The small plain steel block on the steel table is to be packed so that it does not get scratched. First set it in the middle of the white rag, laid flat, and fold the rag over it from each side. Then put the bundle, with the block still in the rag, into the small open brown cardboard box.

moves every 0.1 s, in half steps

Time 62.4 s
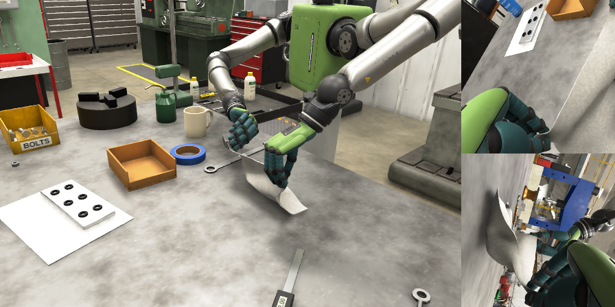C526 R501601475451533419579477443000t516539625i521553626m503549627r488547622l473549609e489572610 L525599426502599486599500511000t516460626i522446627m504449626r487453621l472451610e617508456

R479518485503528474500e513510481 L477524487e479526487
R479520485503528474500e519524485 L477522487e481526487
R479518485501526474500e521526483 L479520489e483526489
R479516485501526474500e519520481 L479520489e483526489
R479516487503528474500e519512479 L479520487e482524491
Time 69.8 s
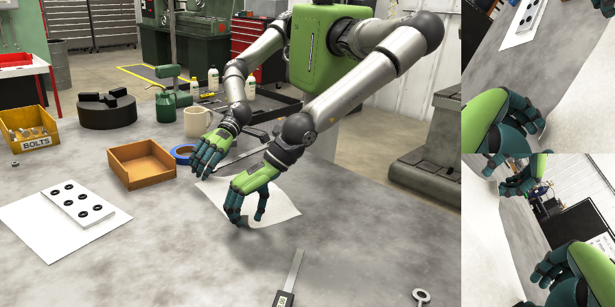C526 R482616465450580467486455412025t515527624i521566625m504567626r487567621l472569610e506576587 L506616416501599486599500510028t515475625i521432625m504432626r487431622l472430609e597524449

R496484536 L482494469
R494474544 L482482469
R498464540 L487464477
R504448538e462478536 L491442486
R508438536e464470532 L496428500
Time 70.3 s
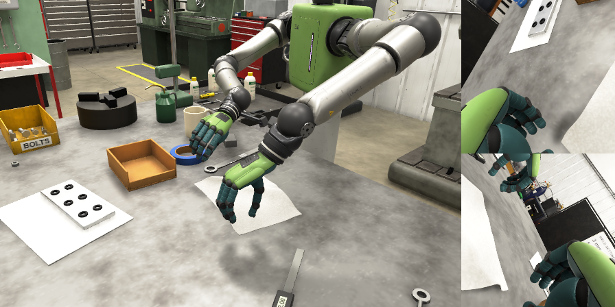C526 R482606476450580467486455412025t515527624i521566625m504567626r487567621l472569610e496574598 L502606410501599486599500510028t515475625i521432625m504432626r487431622l472430609e595525449

R512432535e466468530 L503430520506500504500
R512432537500502498500e470470530 L506442540513500509500
R511440552500504492500e468474540 L511454558521500515500
R512450567501504484500 L512460571525502519500
R512460579503504478500 L514464579527502521500
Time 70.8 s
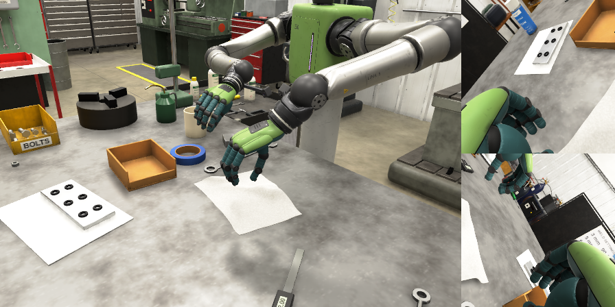C526 R486591491456584468480456412025t515527624i521566625m504567626r487567621l472570610e487567608 L504592424489599502599511510028t515475625i521432625m504432626r487431622l472429609e610527449

R512464585503506476500 L512468575525502521500
R513466587503508474500 L506480546517500513500
R512468579503506476500e479486559
R506482548503504486500 L500500502
R503494516
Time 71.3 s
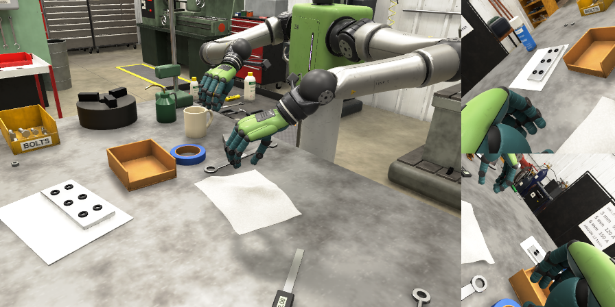C526 R489584509470591472469462413025t515527624i521566625m504567626r487567621l472570610e481565624 L506589433481598511598517512028t515475625i521432625m504432626r487431622l472429609e620538450

R500500500502500498500
hold
hold
R494492530500500496500 L496504544504500500500t500501500i500498500m500498500r500499500l500498500
R485484561498500492500 L495506588506500498500t500507500i500493500m500493500r500493500l500493500
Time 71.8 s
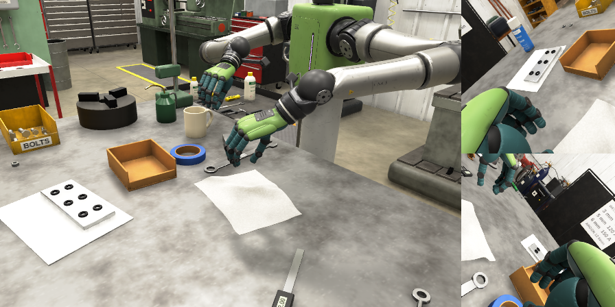C526 R488582513472592472468463413025t515527624i521566625m504567626r487567621l472570610e481564627 L505590439482597513598517512030t515476625i521431625m504431626r487430622l472428609e620539451

R480478577498500492500 L494506608506500498500t500512500i500488500m500488500r500488500l501489500
R482480573500500492500e490486577 L493508604506500500500t500514500i500487500m500486500r500487500l501489500
R482480571500500492500e494484576 L493510602506500500500i500491500
R482478571498500492500e498486576 L493508602506500498500l500495500
R482478573498500492500e502486580 L493508604506500498500
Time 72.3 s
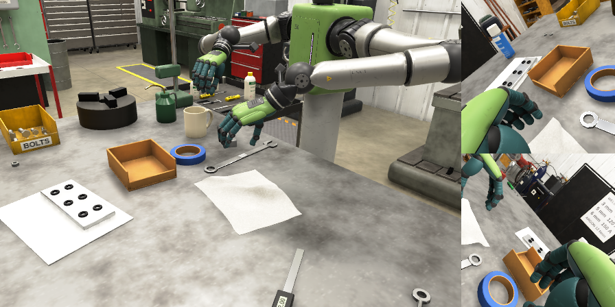C526 R483577533479593470465464414025t515527624i521566625m504567626r487567621l472570610e479562648 L503592468483597518598515513059t515490625i521416625m504415626r487416622l473414610e620538450

R482480573500500492500 L493508604506500498500
R482478573500500492500 L493508604508500498500
R482480571499500490500 L493510604508498498500
R482482571497500490500 L495510604508498498500e438464497
R482484569497500490500 L493510602e434478497
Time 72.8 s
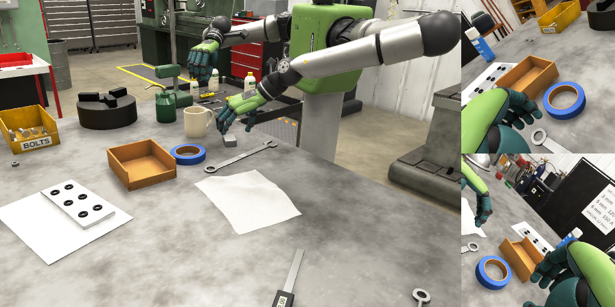C526 R478572553486594468462465414025t515527624i521566625m504567626r487567621l472570610e482558670 L502594497484596523598512514060t515491625i521416625m504415626r487416622l473413610e606524449

R481486567497502490500 L493514596506500500500
R481486563497502488500 L492518587506500500500
R483488563497500488500 L494524576506498498500e416482508
R483488565497500488500 L496530570e411478515
R483490565497502488500 L495534566502500500500e411484521
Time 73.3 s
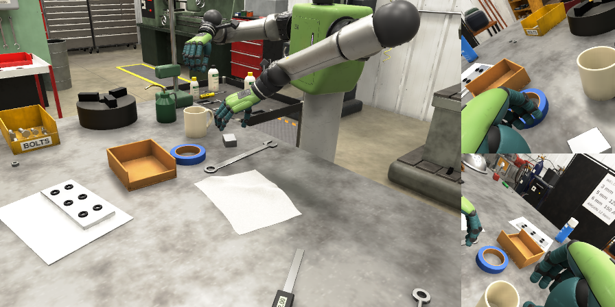C526 R474568570496594466457468416025t515527624i521566625m504567626r487567621l472570610e490554688 L500601519485595527598511515060t515491625i521416625m504415626r487416622l473413610e584519451

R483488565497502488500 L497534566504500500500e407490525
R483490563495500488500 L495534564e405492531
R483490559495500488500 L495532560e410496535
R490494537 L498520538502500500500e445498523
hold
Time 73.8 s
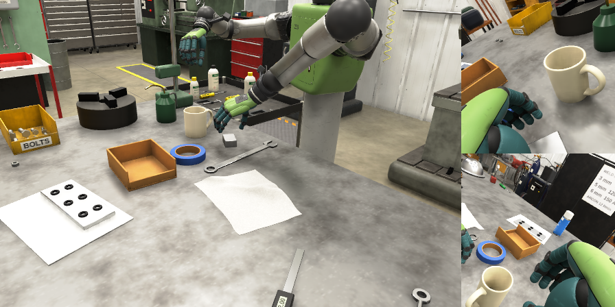C526 R471566584504593463454469417025t515527624i521566625m504567626r487567621l472570610e500551702 L499608533485595529598511515060t515491625i521416625m504415626r487416622l473413610e562517459

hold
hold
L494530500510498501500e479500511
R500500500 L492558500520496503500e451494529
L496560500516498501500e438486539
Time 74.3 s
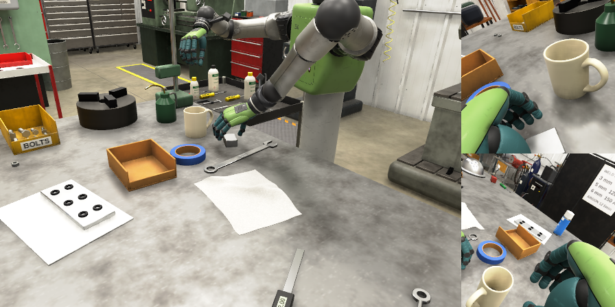C526 R471566583504593463454469417025t515527624i521566625m504567626r487567621l472570610e500551702 L498616533484591537598510518060t515491625i521416625m504415626r487416622l473413610e557517462

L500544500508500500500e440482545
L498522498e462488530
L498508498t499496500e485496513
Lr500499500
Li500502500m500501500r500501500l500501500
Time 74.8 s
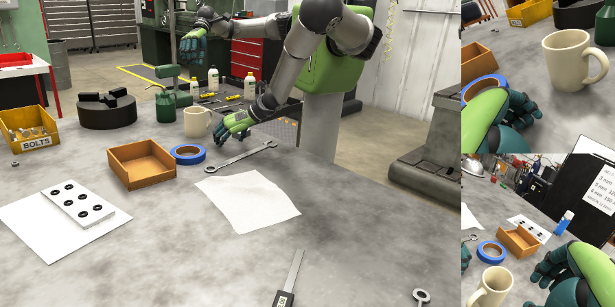C526 R471566583504593463454469417025t515527624i521566625m504567626r487567621l472570610e500551702 L498620534484591539598510517062t516492625i521416625m504415626r488416622l473413610e548514468

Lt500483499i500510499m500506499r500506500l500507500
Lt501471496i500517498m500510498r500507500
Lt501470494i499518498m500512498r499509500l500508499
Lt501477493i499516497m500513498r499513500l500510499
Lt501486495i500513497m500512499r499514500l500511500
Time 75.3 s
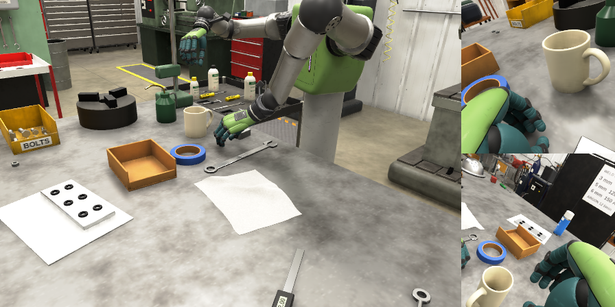C526 R471566583504593463454469417025t515527624i521566625m504567626r487567621l472570610e500551702 L498619533483591539598511517006t517457618i520440622m504432623r488425622l473427609e548514468

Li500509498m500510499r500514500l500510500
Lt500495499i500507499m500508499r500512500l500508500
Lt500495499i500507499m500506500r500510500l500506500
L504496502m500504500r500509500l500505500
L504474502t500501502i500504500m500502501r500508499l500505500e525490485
